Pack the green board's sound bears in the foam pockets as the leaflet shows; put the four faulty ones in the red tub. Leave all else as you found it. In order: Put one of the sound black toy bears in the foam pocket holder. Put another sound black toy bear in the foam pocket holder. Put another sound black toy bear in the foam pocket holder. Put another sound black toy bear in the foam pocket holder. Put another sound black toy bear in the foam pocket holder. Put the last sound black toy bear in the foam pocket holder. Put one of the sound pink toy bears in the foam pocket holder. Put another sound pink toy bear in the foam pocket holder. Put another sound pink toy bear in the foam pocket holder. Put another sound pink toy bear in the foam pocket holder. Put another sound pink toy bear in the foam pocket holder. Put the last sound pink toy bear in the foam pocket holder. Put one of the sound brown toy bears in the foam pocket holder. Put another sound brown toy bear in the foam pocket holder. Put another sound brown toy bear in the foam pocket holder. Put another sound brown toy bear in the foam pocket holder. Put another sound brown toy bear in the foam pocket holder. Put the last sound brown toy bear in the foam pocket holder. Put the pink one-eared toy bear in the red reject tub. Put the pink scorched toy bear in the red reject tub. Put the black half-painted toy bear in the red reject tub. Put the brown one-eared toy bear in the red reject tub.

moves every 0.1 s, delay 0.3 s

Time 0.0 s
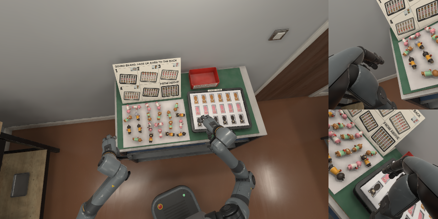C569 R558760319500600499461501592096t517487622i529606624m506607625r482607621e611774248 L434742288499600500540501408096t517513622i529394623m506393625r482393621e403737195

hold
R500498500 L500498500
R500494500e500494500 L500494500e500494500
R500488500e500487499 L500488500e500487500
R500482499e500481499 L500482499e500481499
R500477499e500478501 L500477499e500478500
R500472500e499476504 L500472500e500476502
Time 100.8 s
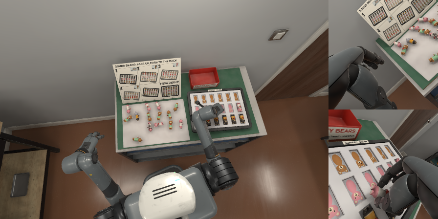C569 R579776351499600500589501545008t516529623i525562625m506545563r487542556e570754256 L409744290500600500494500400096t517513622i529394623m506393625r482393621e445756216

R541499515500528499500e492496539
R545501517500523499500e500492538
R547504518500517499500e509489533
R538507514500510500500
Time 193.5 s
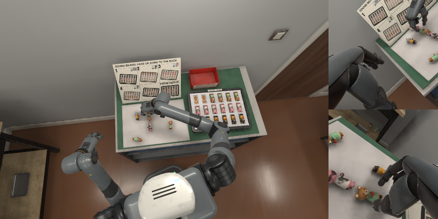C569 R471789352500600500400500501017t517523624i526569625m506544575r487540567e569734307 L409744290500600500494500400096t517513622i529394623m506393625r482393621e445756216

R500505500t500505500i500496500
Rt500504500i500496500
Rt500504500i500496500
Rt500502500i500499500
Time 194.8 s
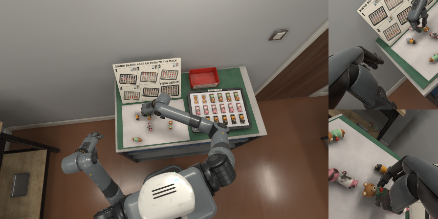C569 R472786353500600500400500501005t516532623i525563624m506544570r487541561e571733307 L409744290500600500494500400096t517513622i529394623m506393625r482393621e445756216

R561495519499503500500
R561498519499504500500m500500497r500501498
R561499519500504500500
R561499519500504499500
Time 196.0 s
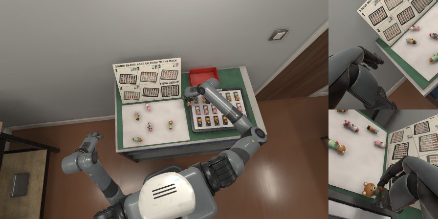C569 R545775375500600500401500517006t517532624i525563624m506545564r486543556e606715294 L409744290500600500494500400096t517513622i529394623m506393625r482393621e445756216

R534508511500501500500
R520509506
R509506503
hold
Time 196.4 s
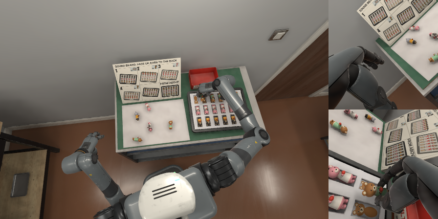C569 R565777381499600500402499520006t517532624i525563624m506545564r486543556e606713294 L409744290500600500494500400096t517513622i529394623m506393625r482393621e445756216

hold
hold
R502506500500503499500
R504513500500505500500
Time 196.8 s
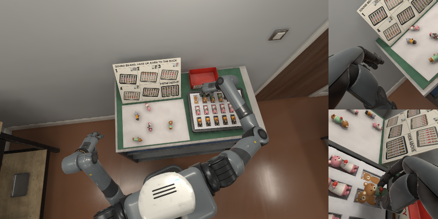C569 R567779382500600500402500520006t517532624i525563624m506545564r486543556e606714295 L409744290500600500494500400096t517513622i529394623m506393625r482393621e445756216

R503516500500506500500
R502514500500505500500t502507498i500493498
R500509499t501502499i500498499
R500505499t500499500i500501500
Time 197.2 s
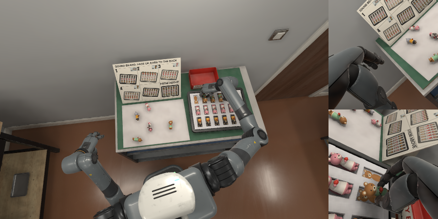C569 R568783382500600500403500526006t517532624i525563624m506545564r486543556e606716294 L409744290500600500494500400096t517513622i529394623m506393625r482393621e445756216

Rt500499500i500501500
Rt500498500i500502500
Rt500498500i500502500
R500500500t500493500i500506500m500499502r500499502
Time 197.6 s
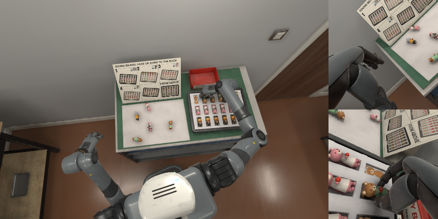C569 R568786382500600500404500528008t517530624i525565624m506545564r486543556e605717293 L409744290500600500494500400096t517513622i529394623m506393625r482393621e445756216

Rt500492500m500499505r500499505
Rm500500506r500498506
R500498500m500500506r500498506
R499488500m500500505r500499505
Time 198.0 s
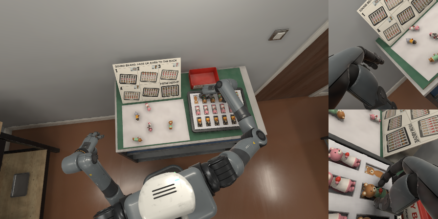C569 R568786382500600500404500528016t517524624i526570624m506544566r487542559e605717294 L409744290500600500494500400096t517513622i529394623m506393625r482393621e445756216

R496478498t500505500i500499501m500499505r500500504
R479476488500498500500i499497501
R460481477500495500500t500505500i499496500e510490492
R447490470500490500500
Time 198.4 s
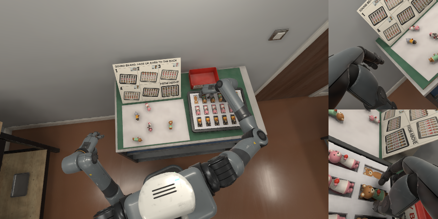C569 R567781382500600500404500528019t517522624i526571625m506544573r487540566e607715293 L409744290500600500494500400096t517513622i529394623m506393625r482393621e445756216

R443498468499486500500t501506499i500493498m500500498r500500498
R445502470499483501500t500501500i500498500m500501500r500499500
R450502473500481501500t501504499i500495499m500500499r500500499
R453503474500480500500t500497501i500502501m500500501r500500501
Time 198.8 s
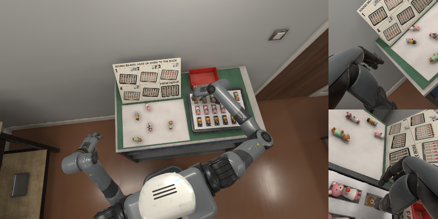C569 R547776370501600500401501515010t517528623i525566624m506543574r487540566e609713291 L409744290500600500494500400096t517513622i529394623m506393625r482393621e445756216

R452502473500480500500t500497500
R452501473500481501500
R453502474500481501500
R452502474500480500500
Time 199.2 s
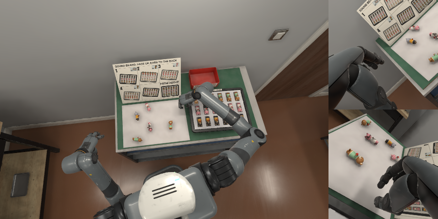C569 R526777359501600500401501486010t517528624i525565625m506544575r487540566e603718296 L409744290500600500494500400096t517513622i529394623m506393625r482393621e445756216

R452502474500480500500
R452502473499481500500
R453502474500481500500
R452502474500481500500
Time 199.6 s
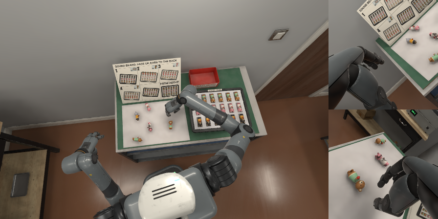C569 R505778348500600500409500458011t517527623i525566625m506544575r487540566e592723303 L409744290500600500494500400096t517513622i529394623m506393625r482393621e445756216

R452502473500481500500
R453502473500481501500
R452502473500481501500
R450502472500481500500
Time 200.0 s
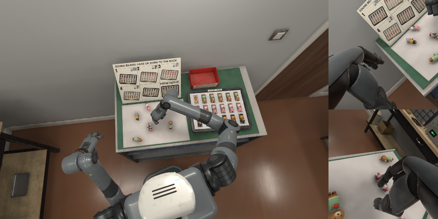C569 R485780336501600500425500434012t517527623i525566625m506544575r487540566e576728310 L409744290500600500494500400096t517513622i529394623m506393625r482393621e445756216

R448502471500482500500
R447502471500485500500
R450501473500490501500
R462501479501495501500
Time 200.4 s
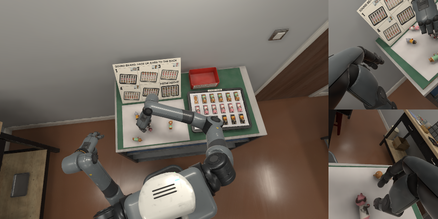C569 R463781324500600500447500415012t517527623i525566625m506544575r487540566e555729314 L409744290500600500494500400096t517513622i529394623m506393625r482393621e445756216

R475501486
R489500493500500501500
hold
R500500500500500500500
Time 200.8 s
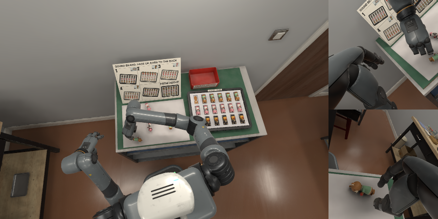C569 R446781315501600500455500410012t517527623i525566625m506544575r487540567e538728314 L409744290500600500494500400096t517513622i529394623m506393625r482393621e445756216

R500500500
hold
R504503498498500501500
R509506495495500501500
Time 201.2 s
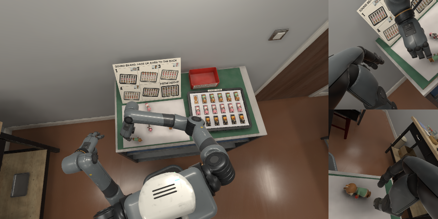C569 R446781315500600500455500410012t517527623i525566625m506544575r487540567e537728313 L409744290500600500494500400096t517513622i529394623m506393625r482393621e445756216

R512509494493499501500
R513511494493499501500
R508514496495500501500
R503515498
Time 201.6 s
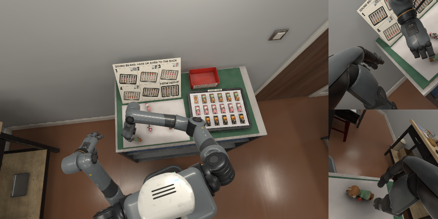C569 R448784313499600494456494410012t517527623i525566625m506544575r487540567e540730312 L409744290500600500494500400096t517513622i529394623m506393625r482393621e445756216

R500513497
R500511496
R499506496
R499501495
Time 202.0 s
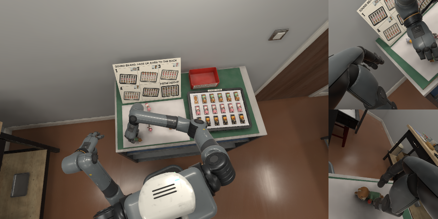C569 R451790311498599489456490411012t517527623i525566625m506544575r487540567e541732310 L409744290500600500494500400096t517513622i529394623m506393625r482393621e445756216

R499499493
R499498491t500501501
R498497491
R498498491t500501500
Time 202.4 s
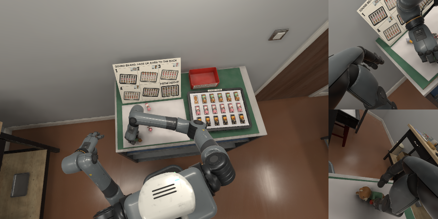C569 R450791309498599490456490411012t517526623i525566625m506544575r487540567e541733310 L409744290500600500494500400096t517513622i529394623m506393625r482393621e445756216

R499499490
R499500489
R499500490
R499500491
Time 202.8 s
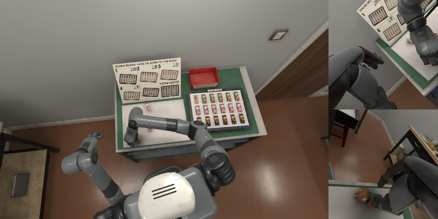C569 R449790305498599490456490411011t517527624i525566625m506544575r487540567e542734309 L409744290500600500494500400096t517513622i529394623m506393625r482393621e445756216

R499495493
R498490497500500500500t501497500i500503500e501496504
R494485510504500499500t500496500i500504500
R491483521508500499500
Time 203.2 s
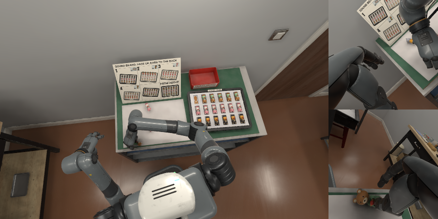C569 R449789301498599490456490411011t516527623i525566625m506544575r487540567e542735308 L409744290500600500494500400096t517513622i529394623m506393625r482393621e445756216

R491485521507500499500
R493490516505500499500
R496495508
hold
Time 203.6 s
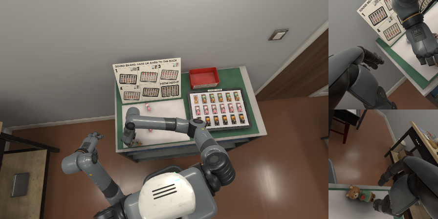C569 R446783308500600498456498410016t517524623i526569625m506544575r487540567e539730312 L409744290500600500494500400096t517513622i529394623m506393625r482393621e445756216

hold
R504503496498500501500t500503500i500497500
R509507492496500501500i500496499
R513510489493500501500t501508499i500493498m500500498r500500498
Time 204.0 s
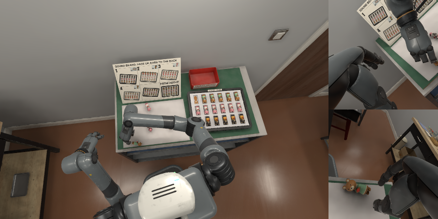C569 R445781310500600500456500410017t517524623i526569625m506544575r487540567e538729313 L409744290500600500494500400096t517513622i529394623m506393625r482393621e445756216

R514511488492499501500t500501500i500499500m500500501r500500501
R509513492t500503500i500497500m500500499r500500499
R503514497498500500500t500498501i500502501m500500501r500500501
R500514498t500502500i500499500
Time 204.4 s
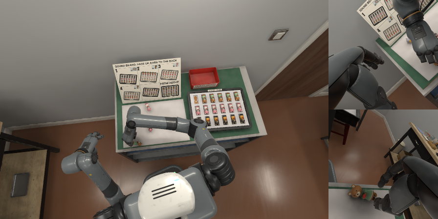C569 R450785305499600491457491410008t517529623i525564624m506544574r487540566e542733311 L409744290500600500494500400096t517513622i529394623m506393625r482393621e445756216

R499512498t500498500i500502500
R500507497i500501500
R500502496
R500499494
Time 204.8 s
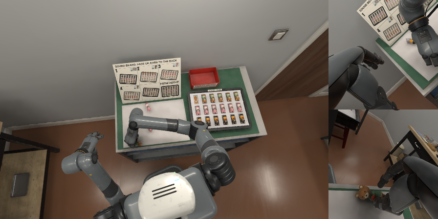C569 R450791304499599489457490410009t517529623i525564624m506544575r487540567e542734309 L409744290500600500494500400096t517513622i529394623m506393625r482393621e445756216

R499498492
R498498491
R498497491
R499498491
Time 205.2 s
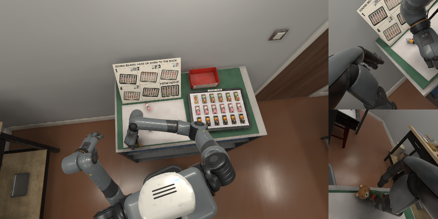C569 R450791302499599489457490411012t517527623i525565625m506544575r487540567e542735308 L409744290500600500494500400096t517513622i529394623m506393625r482393621e445756216

R499498492
R499494494
R499489499501500500500t500497500i500504500
R495484511504500500500
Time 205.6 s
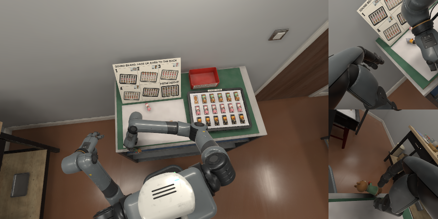C569 R449790298499599489457490410012t517527623i525565625m506544575r487540567e543736307 L409744290500600500494500400096t517513622i529394623m506393625r482393621e445756216

R490482520507500499500
R490485520507500499500
R493490515505500499500
R497494508
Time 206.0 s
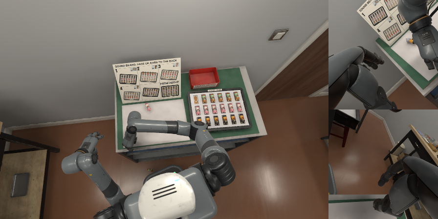C569 R447784302499600495456495410016t517524623i526569625m506544575r487540567e541733310 L409744290500600500494500400096t517513622i529394623m506393625r482393621e445756216

R499498502501500500500
hold
hold
hold
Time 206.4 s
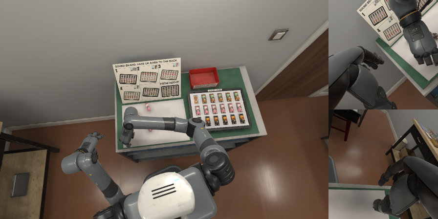C569 R445781306500600500456500410016t517524623i526569625m506544575r487540567e539731312 L409744290500600500494500400096t517513622i529394623m506393625r482393621e445756216

hold
hold
hold
hold
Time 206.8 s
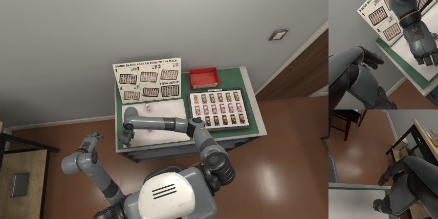C569 R445781306500600500457500410016t517524623i526569625m506544575r487540567e539731312 L409744290500600500494500400096t517513622i529394623m506393625r482393621e445756216

hold
hold
L493506495500501500500e494500489
L485513488500502500500e487499476
L475521480500507500500e478496462
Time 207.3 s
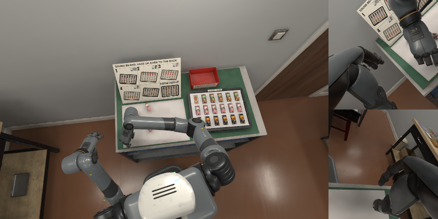C569 R445781306500600500457500410016t517524623i526569625m506544575r487540567e539731312 L409744290500600500494500400096t517513622i529394623m506393625r482393621e445756216

L468527474500513500500e472492455
L467529473500516500500e478491463
L470528474501517499500
L475529475501518500500
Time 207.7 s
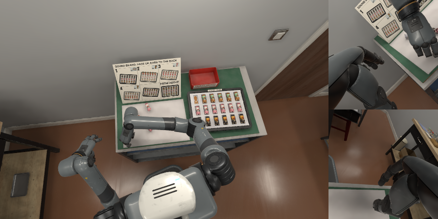C569 R446781306500600500456500410016t517524623i526569625m506544575r487540567e539731312 L402750285500600500486500401096t517513622i529394623m506393625r482393621e437754202

R501500501 L480531475500519500500e484488474
L482533474499519500500e483487473
L484534473500518500500
L488536473500518500500
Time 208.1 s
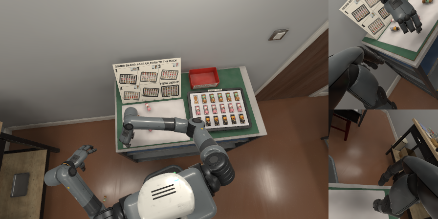C569 R445781306500600500457500410016t517524623i526569625m506544575r487540567e539731312 L389763273500600501460501408096t517513622i529394623m506393625r482393621e431750191

L492537473500518500500
L495537474500518500500
L497538474500518501500
L498539473500516501500
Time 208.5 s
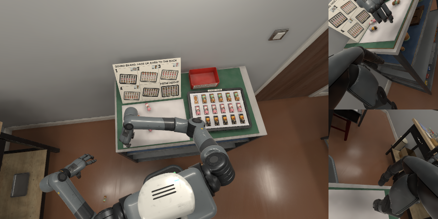C569 R445781306500600500457500410016t517524623i526569625m506544575r487540567e539731312 L383778262501600500436500423096t517513622i529394623m506393625r482393621e427747184

L498539473500513500500
L499531478500508500500
L500520486
L501510493499501501500
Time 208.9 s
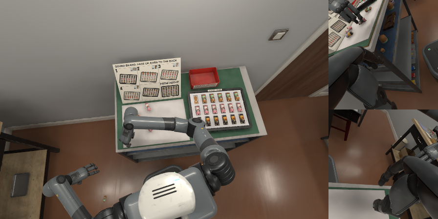C569 R445781306500600500457500410016t517524623i526569625m506544575r487540567e539731312 L382795251500600500419500441096t517513622i529394623m506393625r482393621e426744180

hold
L500500500500500500500
hold
hold
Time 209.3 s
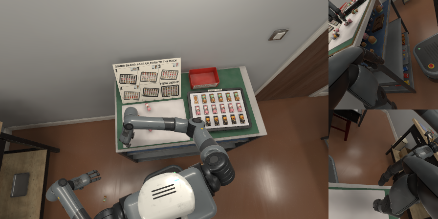C569 R445781306500600500457500410016t517524623i526569625m506544575r487540567e539731312 L382803245500600500416500445096t517513622i529394623m506393625r482393621e426744179

R510497504
R523494509
R540490516500502500500
R553487521500503500500
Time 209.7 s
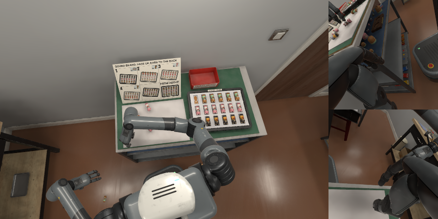C569 R446781306500600500457500410016t517524623i526569625m506544575r487540567e540731312 L382803245500600500416500445096t517513622i529394623m506393625r482393621e426744179

R560487522500505500500
R563487521499506499500
R565488518499507499500
R565489515499508499500
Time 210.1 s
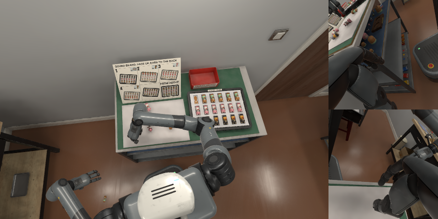C569 R464777313499600500454500411016t517524623i526569625m506544575r487540567e560730313 L382803245500600500416500445096t517513622i529394623m506393625r482393621e426744179

R566491512500508499500
R567492509500508499500
R568494506499508499500
R569495503499508500500
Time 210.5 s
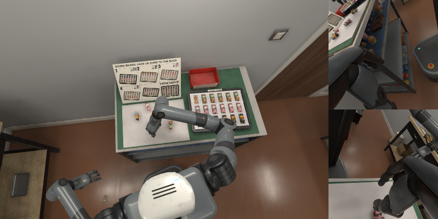C569 R491771321500600500444500417016t517524623i526569625m506544575r487540567e586724307 L382803245500600500416500445096t517513622i529394623m506393625r482393621e426744179

R568497499499508500500
R568499495499508499500
R565500493500508499500
R562501491500507499500
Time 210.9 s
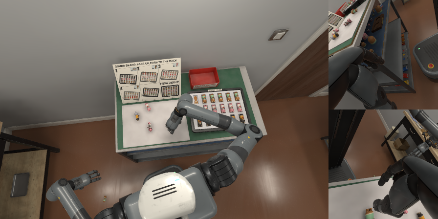C569 R521769323499600500434500425016t517524623i526569625m506544575r487540567e609710292 L382803245500600500416500445096t517513622i529394623m506393625r482393621e426744179

R559503488499506499500e520470460
R558504486499506499500e515490452
R557505484500505499500e511500448
R556505483500504499500e507500452
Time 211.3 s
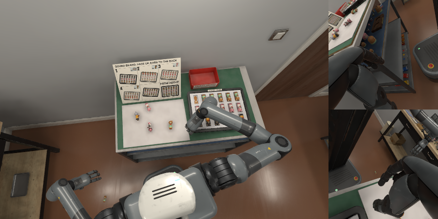C569 R548769319500600500426500432016t517524623i526569625m506544575r487540567e622693275 L382803245500600500416500445096t517513622i529394623m506393625r482393621e426744179

R547505484e503498465
R533504488499501499500
R519503494
R508502498
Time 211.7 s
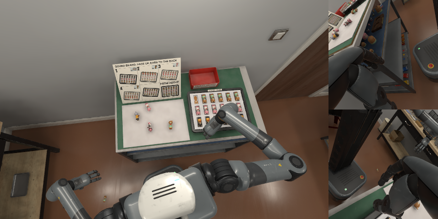C569 R572770312499600500422500438016t517524623i526569625m506544575r487540567e625693255 L382803245500600500416500445096t517513622i529394623m506393625r482393621e426744179

hold
hold
hold
Lm500501500
